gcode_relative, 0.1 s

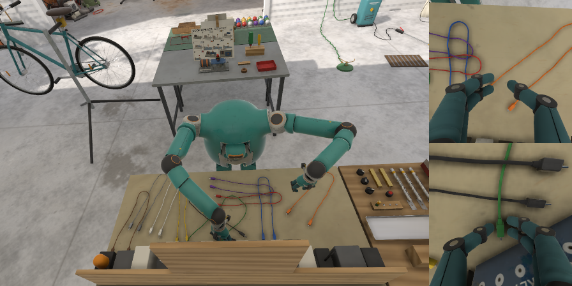R 578 -95 867, 12 0 -99, 52 85 6, 21, tips 0 -19 144, 12 19 146, -12 19 147. L 370 312 995, -22 -5 -97, -2 100 -5, 22, tips 0 20 145, 12 -19 146, -12 -19 146. Base. Camera 977 -11 2038, -67 -8 -74, -1 100 -10

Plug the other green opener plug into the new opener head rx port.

T1 G91 G1 X0.0 Y0.0 Z0.0 A0.0 B0.0 C0.0 S20.6
T1 M100 (thumb) 0.0 1.2 0.5
T1 M100 (index) 0.0 -2.1 0.0
T1 M100 (middle) 0.0 -2.7 0.0
T2 G91 G1 X0.0 Y0.0 Z0.0 A0.0 B0.0 C0.0 S21.9
